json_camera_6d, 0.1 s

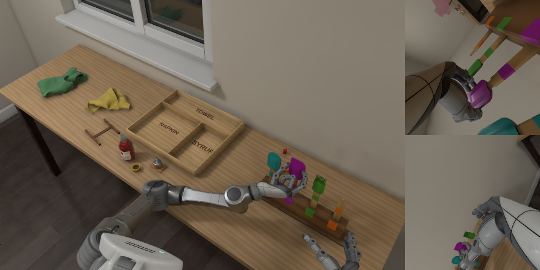R 324 262 941, -10 -66 74, 96 13 25, 104, tips 9 -10 133, 25 112 135, 7 113 135, -11 113 131. L 331 129 1311, 63 -73 26, -72 -44 54, 50, tips 13 -16 134, 26 -84 136, 6 -81 135, -11 -47 61. Base. Camera 1285, -5 -70 -72
{"right": {"position": [0.324, 0.262, 0.941], "rotation": [0.258, -0.738, -0.623, 0.960, 0.126, 0.248], "gripper": 0.104, "thumb": [0.009, -0.010, 0.133], "index": [0.025, 0.112, 0.135], "middle": [0.007, 0.113, 0.135], "ring": [-0.011, 0.113, 0.131]}, "left": {"position": [0.331, 0.129, 1.311], "rotation": [0.281, 0.529, 0.801, -0.720, -0.435, 0.540], "gripper": 0.050, "thumb": [0.013, -0.016, 0.134], "index": [0.026, -0.084, 0.136], "middle": [0.006, -0.081, 0.135], "ring": [-0.011, -0.047, 0.061]}, "base": [0.000, 0.000, 0.000]}

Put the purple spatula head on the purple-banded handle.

{"right": {"position": [0.324, 0.261, 0.941], "rotation": [0.257, -0.739, -0.622, 0.961, 0.126, 0.247], "gripper": 0.104, "thumb": [0.009, -0.010, 0.133], "index": [0.025, 0.112, 0.135], "middle": [0.007, 0.113, 0.135], "ring": [-0.011, 0.113, 0.131]}, "left": {"position": [0.329, 0.131, 1.311], "rotation": [0.279, 0.530, 0.801, -0.720, -0.436, 0.540], "gripper": 0.037, "thumb": [0.013, -0.015, 0.134], "index": [0.026, -0.085, 0.136], "middle": [0.006, -0.082, 0.135], "ring": [-0.011, -0.047, 0.061]}, "base": [0.000, 0.000, 0.000]}
